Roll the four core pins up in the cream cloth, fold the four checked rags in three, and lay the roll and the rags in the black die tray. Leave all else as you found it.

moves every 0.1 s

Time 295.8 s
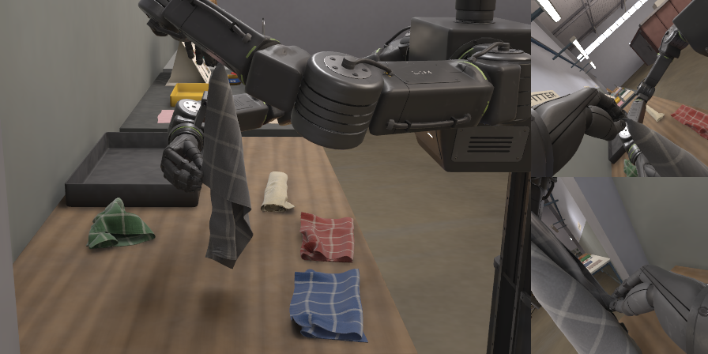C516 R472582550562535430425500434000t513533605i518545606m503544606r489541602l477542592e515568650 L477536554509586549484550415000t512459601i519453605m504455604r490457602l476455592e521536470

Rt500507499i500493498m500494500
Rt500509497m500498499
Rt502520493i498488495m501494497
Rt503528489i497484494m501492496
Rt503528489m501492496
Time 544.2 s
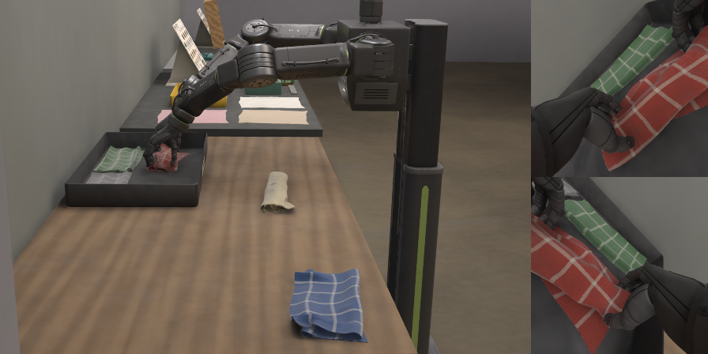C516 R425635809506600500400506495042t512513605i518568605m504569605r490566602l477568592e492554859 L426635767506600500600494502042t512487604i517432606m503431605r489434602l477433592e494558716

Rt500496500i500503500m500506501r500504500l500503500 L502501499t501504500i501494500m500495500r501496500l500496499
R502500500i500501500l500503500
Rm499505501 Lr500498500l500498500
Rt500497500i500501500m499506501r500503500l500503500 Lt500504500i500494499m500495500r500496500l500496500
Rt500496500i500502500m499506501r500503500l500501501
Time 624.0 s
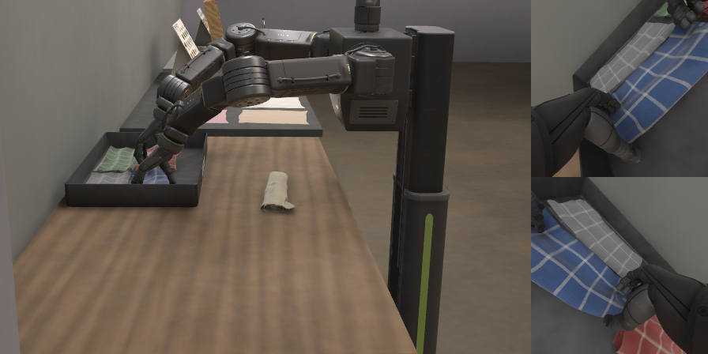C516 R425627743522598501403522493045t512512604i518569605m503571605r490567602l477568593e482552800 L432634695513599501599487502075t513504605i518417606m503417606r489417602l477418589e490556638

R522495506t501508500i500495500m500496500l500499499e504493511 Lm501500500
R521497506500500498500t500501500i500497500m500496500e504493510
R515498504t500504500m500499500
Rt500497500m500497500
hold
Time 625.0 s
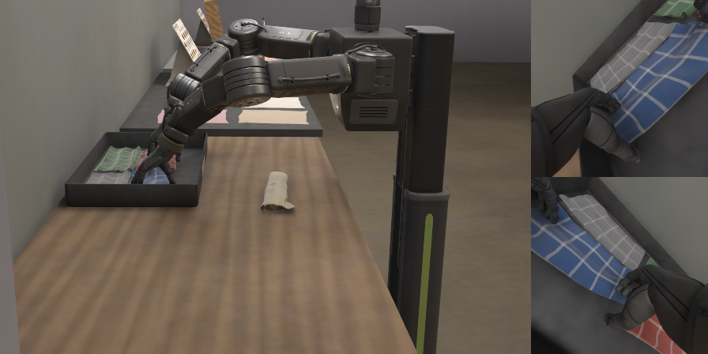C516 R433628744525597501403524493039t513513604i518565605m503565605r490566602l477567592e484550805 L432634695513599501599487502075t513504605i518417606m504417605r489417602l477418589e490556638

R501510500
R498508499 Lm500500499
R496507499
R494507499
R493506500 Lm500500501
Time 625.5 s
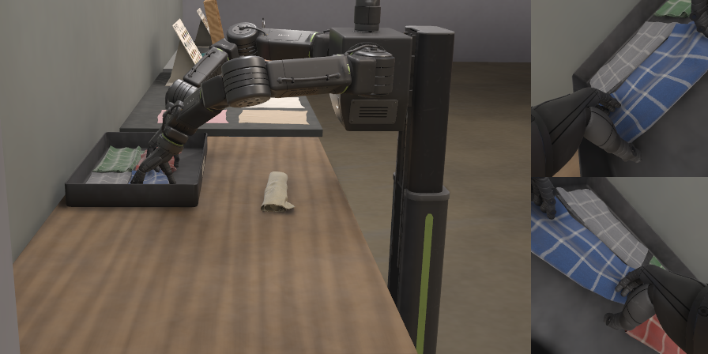C516 R431631744525597501403525494039t513513604i518565605m503565605r490566602l477567592e483552803 L432634695513599501599487502075t513504605i518417606m504417604r489417602l477418589e490556638

R493505500
R494504500
R495504500
R496504500m500501500r500501500
Rm501502501
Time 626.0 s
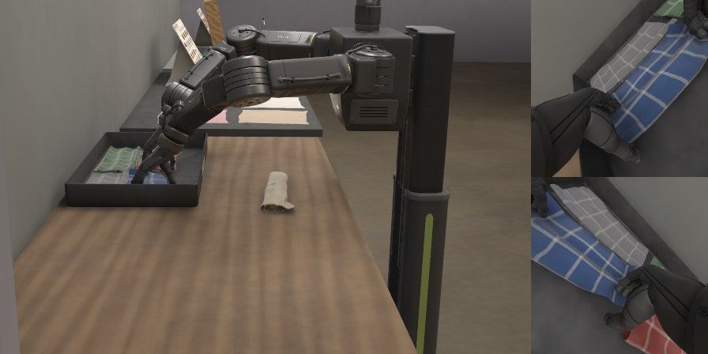C516 R429633744524597501403524494039t513513604i518565605m503564605r490565602l477567592e483554801 L432634695513599501599487502075t513504605i518417606m503417605r489417602l477418589e490556638

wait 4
R501500500
hold
R502501500m499501500 Lm499501501
R504501500
R506501500
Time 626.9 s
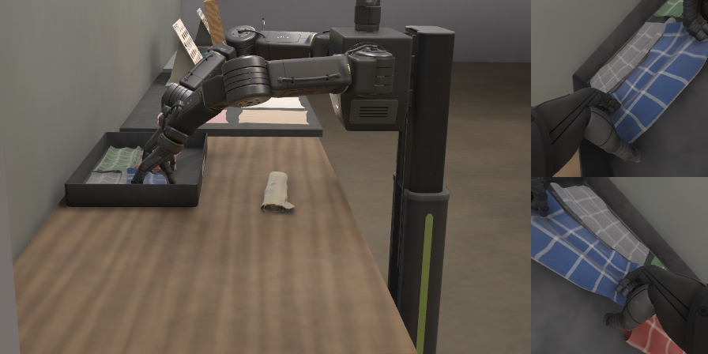C516 R429634744524597501403524494039t513513604i518565605m503566605r490566602l477567592e483554801 L432634695513599501599487502075t513504605i518417606m503417606r489417602l477418589e490556638

R508500500
R508500500
R508501501 Lm500500499
R508501501
R508500501
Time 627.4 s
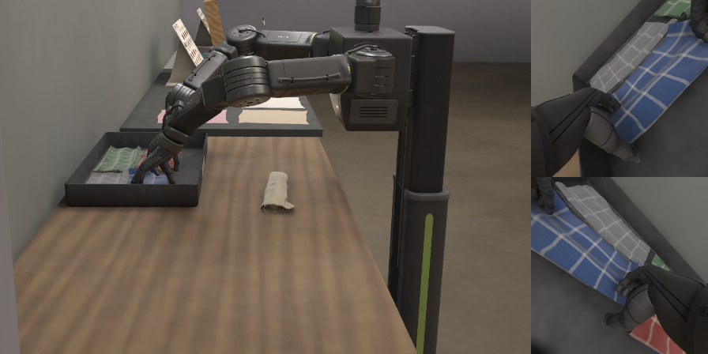C516 R432634744524597501403524494040t513513604i518565605m503566605r490566602l477567592e483554803 L432634695513599501599487502075t513504605i518417606m503417605r489417602l477418589e490556638

R508500500
R508501500 Lm500500501
R508501500m501500500
R508501500
R507501500m501500501
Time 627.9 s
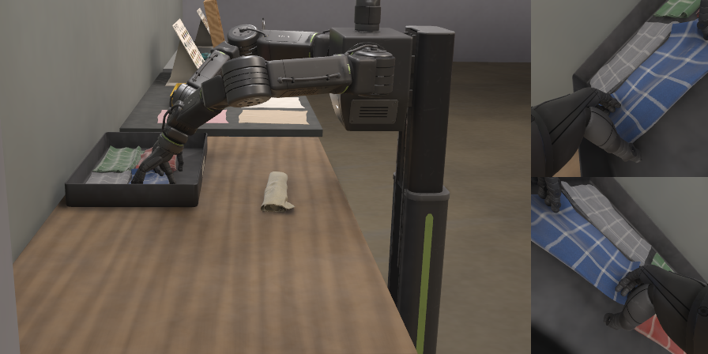C516 R435634744524597501403524494040t513513604i518565605m504566605r490566602l477567592e484554804 L432634695513599501599487502075t513504605i518417606m503417605r489417602l477418589e490556638

Lm501500501
Rm500500501
hold
hold
R501492500500499501500t500499500i500502500m500502500r500502500l500502500 L501492501
R502482500500499502500t500497500i500504500m500504500r500503501l500503500 L501483502
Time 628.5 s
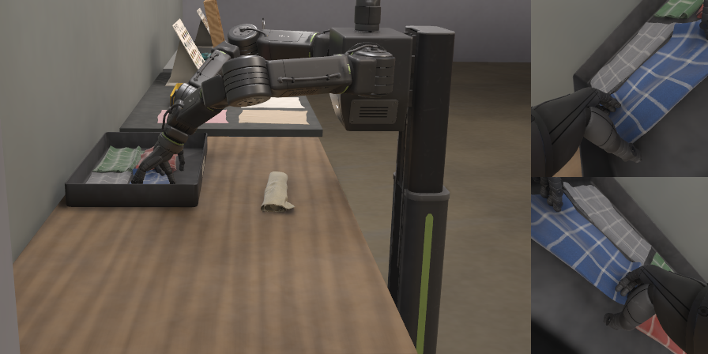C516 R435633744524597501403524493041t513513604i518566605m504566606r490567602l477568592e484553805 L432633695513599501599487502075t513504605i518417606m504417606r489417602l477418589e490556638

R502473500500500505500t500495500i500506500m500507500r500505500l500505500 L502472502500501501500m500501500
R504467499500501507500t500497500i500502500m500502500r500502500l500502500 L504465500500501502500m499500499
R507466498500502509500t500493500i500506500m500505500r500506500l500504500e505481507 L509459499500502504500e506477490
R509467496500503510500t500497500i500502500m500501500r500502500l500502500 L514458496499503505500e509475487
R510474496500503509500t500493500i500507500m500506500r500507500l500506499 L518463493499503505500
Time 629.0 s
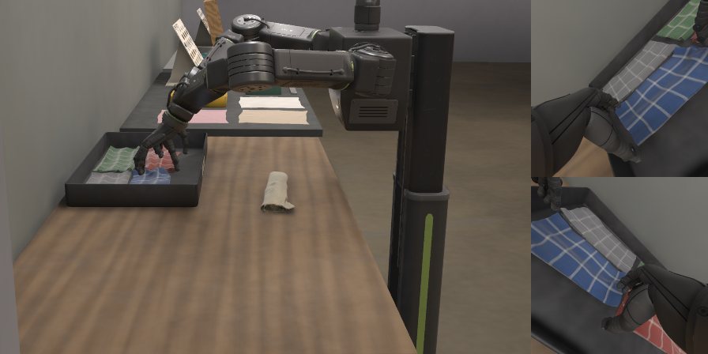C516 R436621744514599501401514495053t513506604i518573605m504572606r490573602l477574592e486546808 L434619695509600500600491500075t513504605i518417606m503417605r489417602l477417589e492548634

R510482495500503508500t500498500i500501500m500502500r500502500l500499501 L520469490500503504500
R510488495500503506500t500494500i500506500m500506500r500506500l500504499 L523475484500503503500
R510491494500503504500t500498500i500501500m500502500r500501500l500502499 L525478478500504502500
R510493494500504503500t500494500i500506500m500505500r500505500l500506498 L529481472500504502500
R510494494500503503500t500498500i500502500m500502500r500502500l500503499 L531483469500504502500
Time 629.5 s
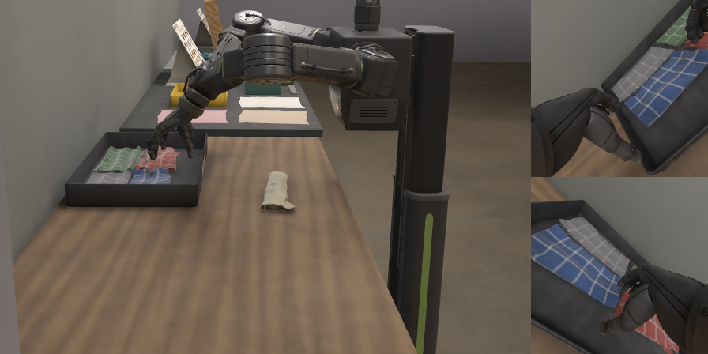C516 R440615741505600500400505500067t513500604i518579605m504579606r489579603l477580590e487544809 L444608687504600500600496494075t513504605i518417606m503417605r489417602l477417589e500542623

R510495495500503503500t500496500i500504500m500504500r500505500l500504498 L532487466500503502500e535496465
R510497495500503503500r500503500 L531490465500503502500
R509498496500503503500t500497500i500503500m500503500r500503500l500502499 L529494467
R507499496l499503499 L525496471500502501500
L517499480
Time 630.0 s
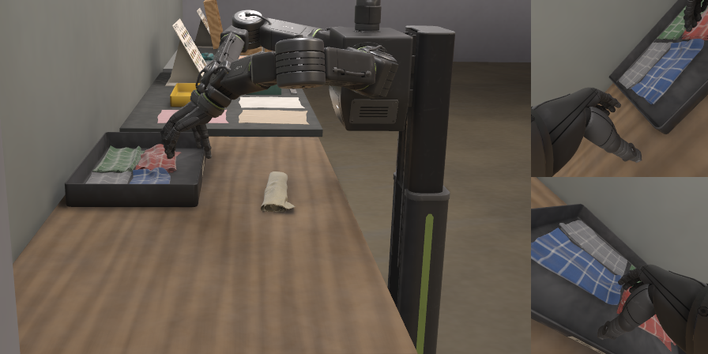C516 R443614739501600500400501504074t512496604i518583605m504582606r489583603l477582589e486543808 L456604673501600500600499491075t513504605i518417606m503417605r489417602l477417589e516543608

L509499490
hold
hold
hold
hold
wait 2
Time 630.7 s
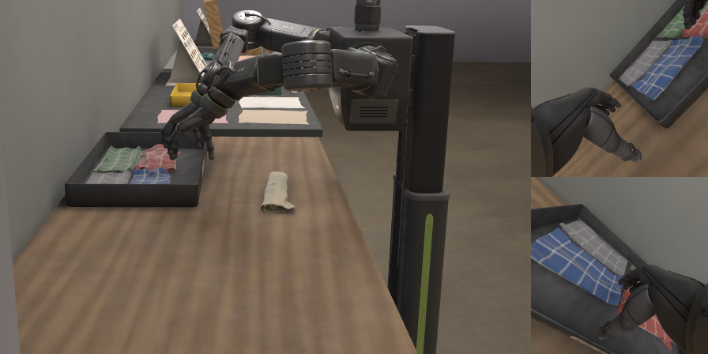C516 R443614739501600500400501504074t512496604i518583605m504582606r489583603l477583588e486543807 L457604671501600500600499490075t513504605i518417606m503417605r489417602l477417589e519543606

hold
hold
B497501500
B490505500
L502499501 B479511500
B468517499
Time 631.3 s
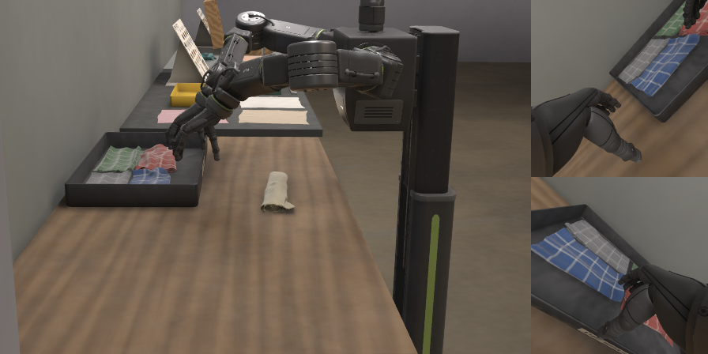C516 R448615737501600500400501504074t512496604i518583605m504582606r489583603l477583588e490543805 L462605670501600499600498490075t513504605i518417606m503417605r489417602l477417589e524543604

R506497498 B459521499
B452525499
B446528499
B442530499
L501500500 B441530499
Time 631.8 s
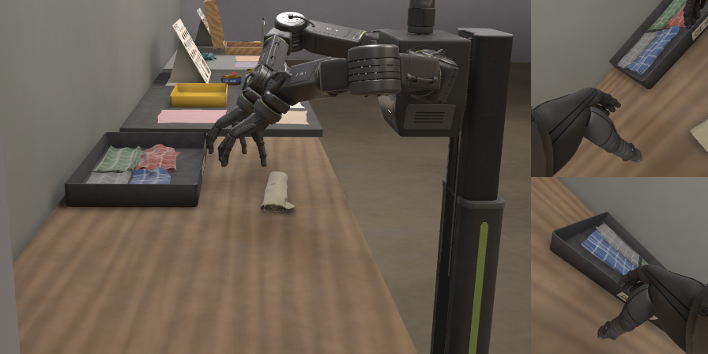C516 R478614724501600500400501505074t512496604i518583605m504582606r489583603l477583588e517543793 L491604656501600500599499490075t513504605i518417606m503417605r489417602l477417589e550543592

B443529499
B447527499
B452524499
B460521499
B469516500
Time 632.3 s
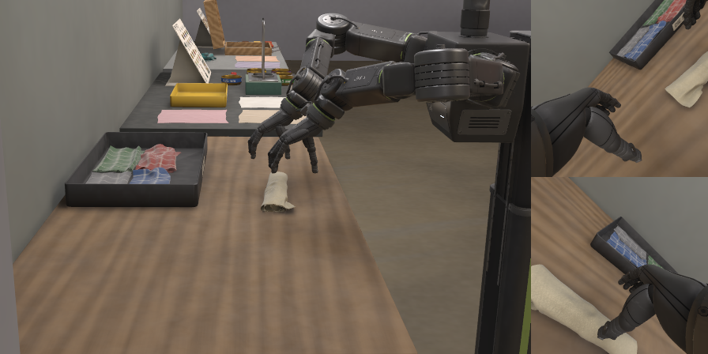C516 R502614713501600500400501505074t512496604i518583605m504582606r489583603l477583588e545543781 L515604645501600500599499489075t513504605i518417606m503417605r489417602l477417589e576543579

B479511500
B490505500
hold
hold
hold
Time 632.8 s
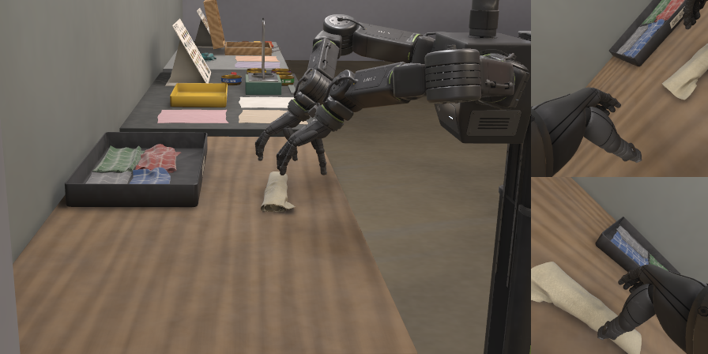C516 R507615711501600500400501505074t512496604i518583605m504582606r489583603l477583588e551543778 L520605643501600500599499489075t513504605i518417606m503417605r489417602l477417589e582543577

hold
hold
hold
hold
hold
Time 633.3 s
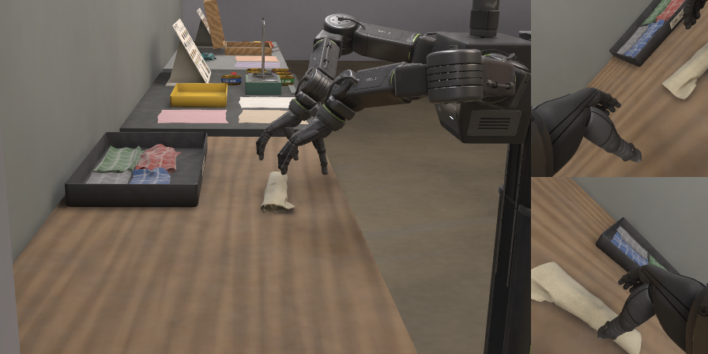C516 R508614710501600500400501505074t512496604i518583605m504582606r489583603l477583588e551543778 L521604643501600500599499490075t513504605i518417606m503417605r489417602l477417589e582543577

R501505501
R502510500
R502516500
R502520500
R501523500
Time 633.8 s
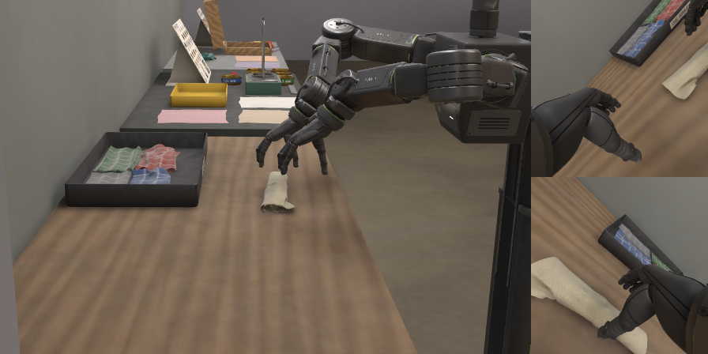C516 R508620710501600500400501505074t512496604i518583605m504582606r489583603l477583588e550546778 L521604643501600500599499489075t513504605i518417606m503417605r489417602l477417589e582543577

R501525500
R502526500500499501500
R502526500t500501500i500499500e497515495
R502525500e497513495
R501524500r500499500l500499500e497513494
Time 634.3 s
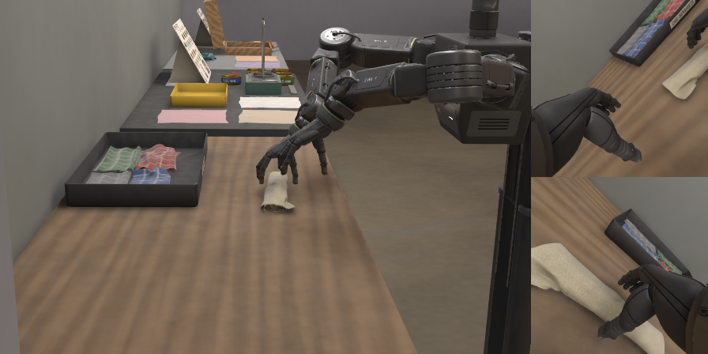C516 R508631710500600500400500504073t513497604i518582605m504582606r489583603l477583588e549553776 L521604643501600500599499489075t513504605i518417606m503417605r489417602l477417589e582544577

R501521500m500499500e498512495
R501518501
R501511500
hold
hold
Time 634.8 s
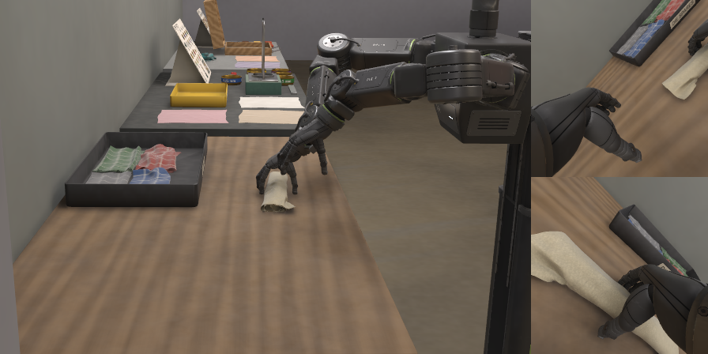C516 R508637710500600500400500504072t513497604i518582605m504582606r489582603l477582588e548557774 L521604643501600500599499489075t513504605i518417606m503417605r489417602l477417589e582543577

hold
R501499501
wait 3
R500499501
hold
hold
R501499501
hold
hold
Rt500506500i500495500m500496500r500496500l500486503
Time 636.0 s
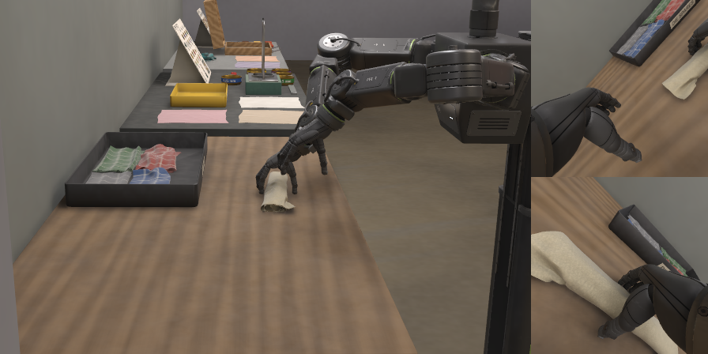C516 R508637710500600500400500504072t513497604i518582605m504582606r489582603l477582588e548557774 L521604643501600500599499489075t513504605i518417606m503417605r489417602l477417589e582543577

hold
Ri500495500m500496500r500496500l500488502
Rt500505500i500495500m500495500r500496500l500492501
Rt500505500i500495500r500496500l500493501
Rt500505500i500495500m500495500r500496500l500493500
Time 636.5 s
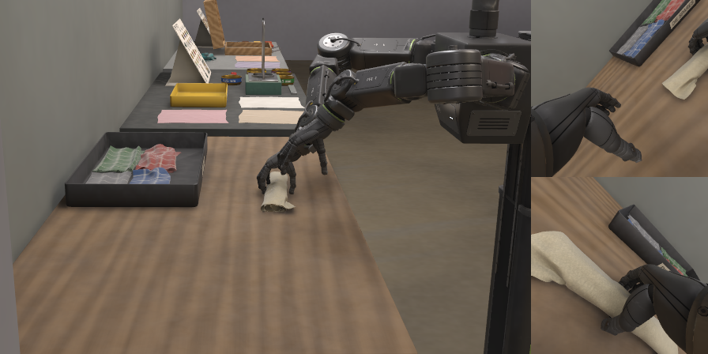C516 R508637710500600500400500504055t513506604i518573605m504574606r489575602l477564592e548557774 L521604643501600500599499489075t513504605i518417606m503417605r489417602l477417589e582543577

Rt500505500i500495500m500495500r500496500l500495500
Rt500505500i500495500m500495500r500496500l500495500
Rt500505500i500495500m500495500r500496500l500495500
Rt500505500i500495500m500495500r500495500l500495500
Ri500495500m500494500r500495500l501494500
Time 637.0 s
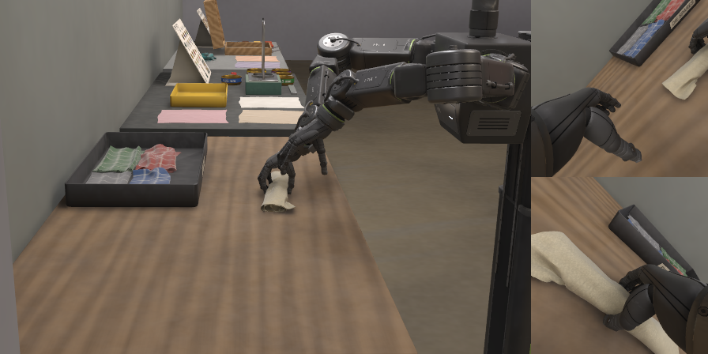C516 R508637710500600500400500504044t513511605i518569605m504568606r489569603l476558592e548557774 L520604643501600500599499489075t513504605i518417606m503417605r489417602l477417589e582543577

Rt500504500i500495500m500494500r500495500l501494500
Rt500505500i500495500m500494499r500495500l501494500
Ri500495500m500494499r500495500l500494500
Rt499501500i500495500m500493499r500494500l500494500
Ri500494500r500494499l500493499
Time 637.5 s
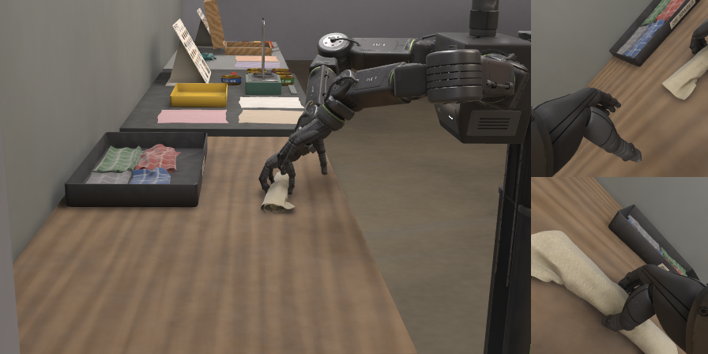C516 R508637710500600500400500504043t514508605i518565606m503563606r489563603l476551592e548557774 L520604643501600500599499489075t513504605i518417606m503417605r489417602l477417589e582543577

Rt499502500i500494500m500494500r500494499l501493499
Rt499501500i500493500m500494500r500494500l501493499
Ri500493499m500493499r500495500l501494500
Rt499501500i500492499m500493499r500495500l501494500
Rt499502500i500492499m500493499r500494500l501494500
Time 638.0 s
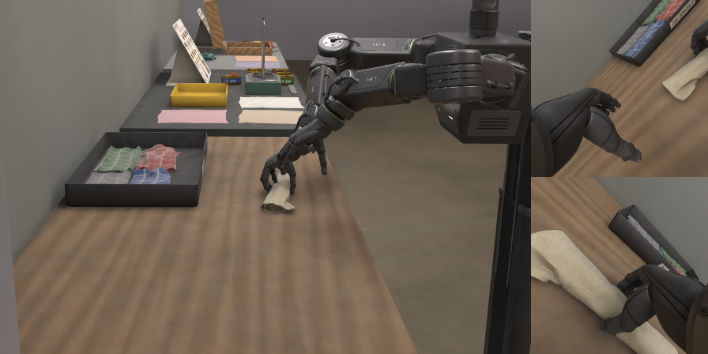C516 R508637710500600500400500504043t514502605i518559606m503557606r489557602l476543592e548556774 L520604643501600500599499489075t513504605i518417606m503417605r489417602l477417589e582543577

Rt499502500m500493499r500494500
Rt499502500i500493499m500493499r500494500
Rt498502500i500493499m500493499r500493499
Ri500493499m500492499r501493499
Rt498503500i500493499m501492498r501493499
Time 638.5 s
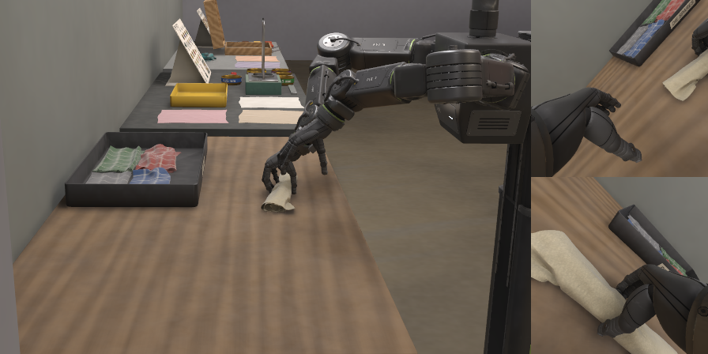C516 R508637710500600500400500504043t514498604i518555606m503552607r489552603l477540592e548556774 L520604643501600500599499489075t513504605i518417606m503417605r489417602l477417589e582543577

Rt498502500i500493499m501497498r501493499
Rt498502500i500493499r500493499
Ri500497499m500497498r500497499l500502500
Rt498515501i499492497m500494498r501496498l500507500
Rt499527500i499487495m500492497r501494498
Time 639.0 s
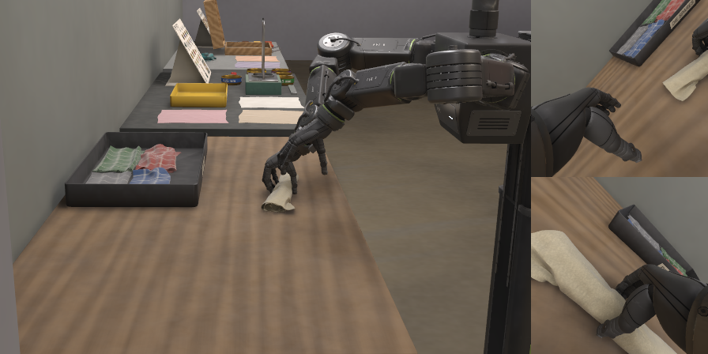C516 R508637710500600500400500504042t515497604i518553606m503550606r489549603l477543592e548556774 L521604643501600500599499489075t513504605i518417606m503417605r489417602l477417589e582543577

Rt500536497i499483493m500490496r501494498
hold
Rm501490496r501494498
hold
hold
R501497501
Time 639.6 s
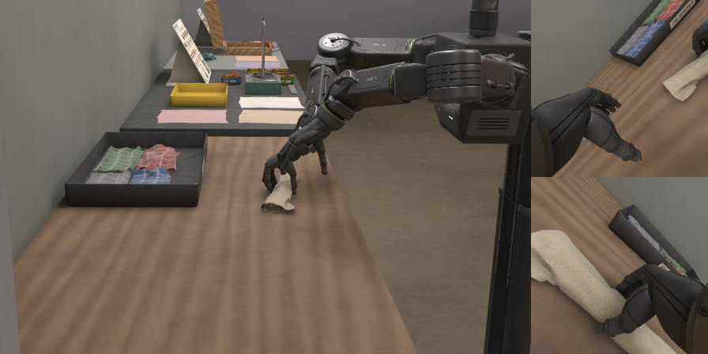C516 R508637710500600500400500504041t515498604i518552606m503550606r489548603l477546592e548557774 L520604643501600500599499489075t513504605i518417606m503417605r489417602l477417589e582543577

R501495501
R501492500
R501491500t499533496i499483494m500490496l500498500
R501489500
R501487500i498483493
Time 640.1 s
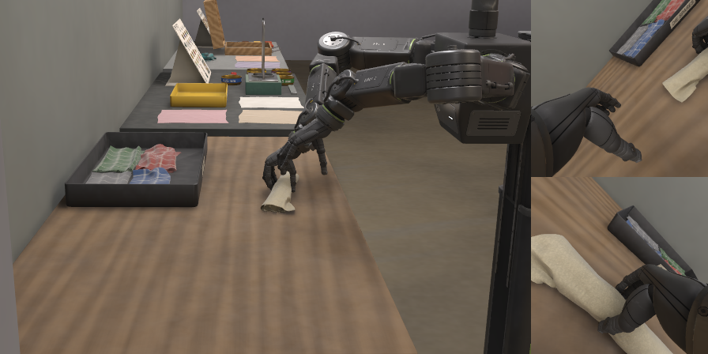C516 R508635710500600500400500504036t515501605i519551606m503549606r490547603l477545592e548556775 L520604643501600500599499489075t513504605i518417606m503417605r489417602l477417589e582543577

R502487500t499534496i497482493m501489496
R502485501l500499500
R501487501m501489495
R501489501
Rt499534495
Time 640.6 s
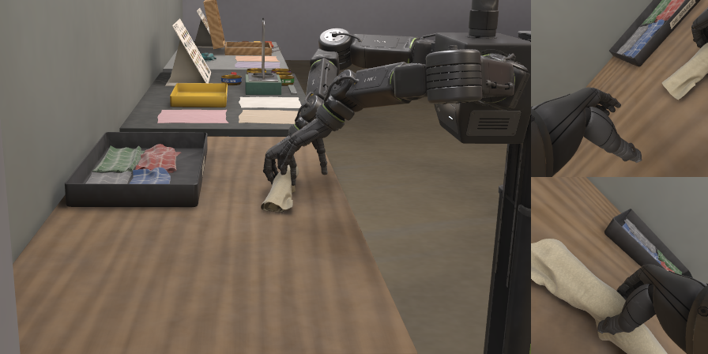C516 R508630710500600500400500504036t516501605i515551606m502549606r490546603l477544592e549553776 L520604643501600500599499489075t513504605i518417606m503417605r489417602l477417589e582543577

hold
Rr500495498
Rl500499500
Ri502481492m502488494
Rt499534494r501495498
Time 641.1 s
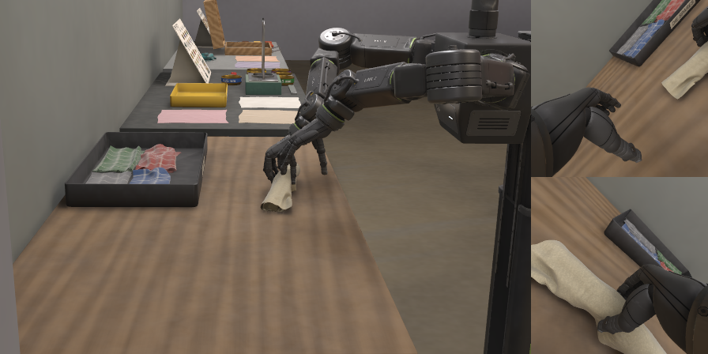C516 R508630710500600500400500504036t516502605i515551606m502549606r489546603l477543592e549553776 L520604643501600500599499489075t513504605i518417606m503417605r489417602l477417589e582543577

R501495500
R501492500t499536494i500480492m501487494l500498500
R501488500500499500500t498538493i499477491m501484494l500497500
R501486501500498500500i499476492m500483494e501490501
R501484501499497499500t498539492i498476491e502488502
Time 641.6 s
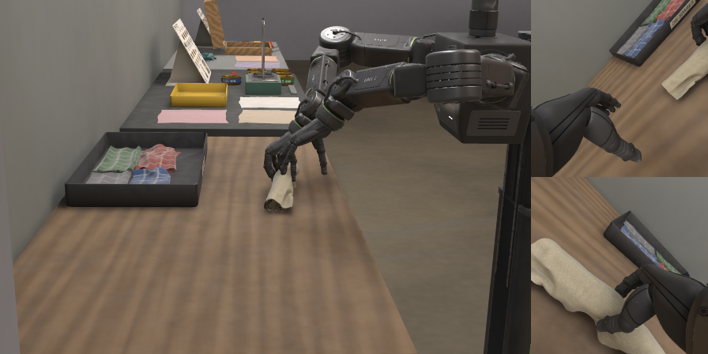C516 R508627710500600500400500503036t518501604i519550607m509548608r489546603l476541593e549551777 L520604643501600500599499489075t513504605i518417606m503417605r489417602l477417589e582543577

R500483501499497499500t498542492i496475490m496482493
R500481501t498543491i496474489
R500480500500497500500
R499480500500497500500t498544490i496473488
R498481500500496500500t498545490
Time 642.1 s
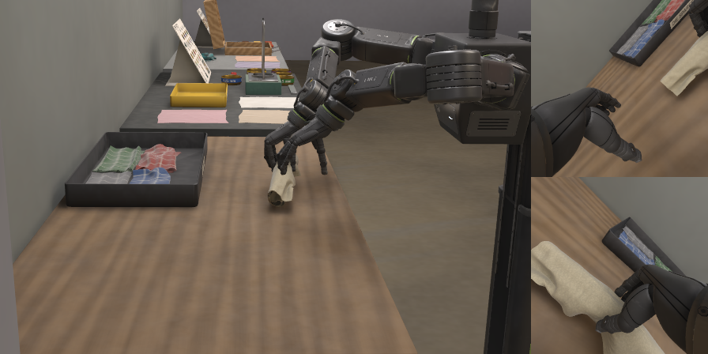C516 R507621710500600500400500499034t518500604i518548607m500546608r490544602l476540592e550547778 L520604643501600500599499489075t513504605i518417606m503417605r489417602l477417589e582544577

R497481501500495500500
R495483501500494500500t500524491i498489493
R494483501500494500500t500522492r500499500
R492483501500495500500
R490486501500495500500e502491501
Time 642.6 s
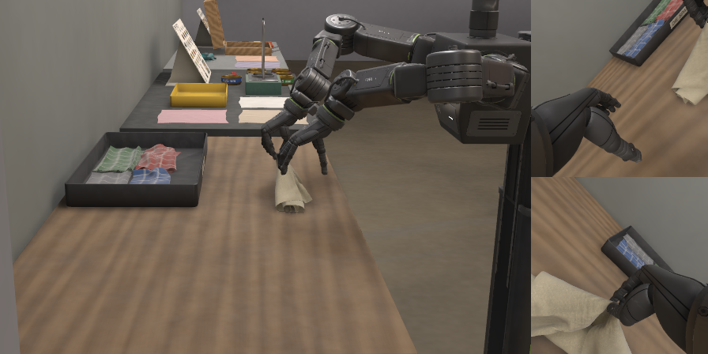C516 R505614710500600500400500492000t516527603i518537604m504533602r490541601l477540592e552543780 L521604643501600500599499489075t513504605i518417606m503417605r489417602l477417589e582544577

R489487501500495500500t500521491r500499500
R489487501500495500500
R490487501499496500500
R490488501499497500500r500499500
R491490502500497500500
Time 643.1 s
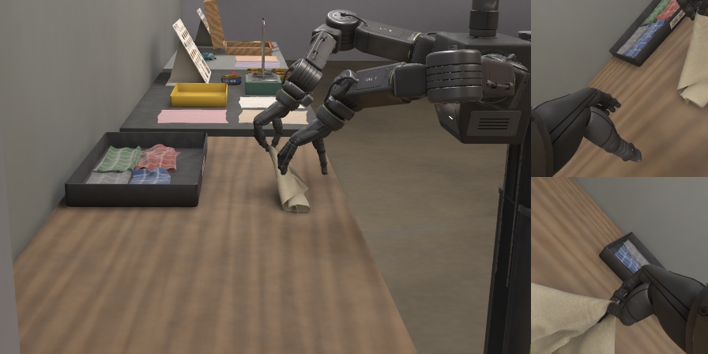C516 R500609710501600500401501485000t516527603i518538604m504533602r490540601l477540592e552540781 L521604643501600500599499489075t513504605i518417606m503417605r489417602l477417589e582543577

R493492501
R497495501500498501500r500499500
hold
hold
Rr500499499
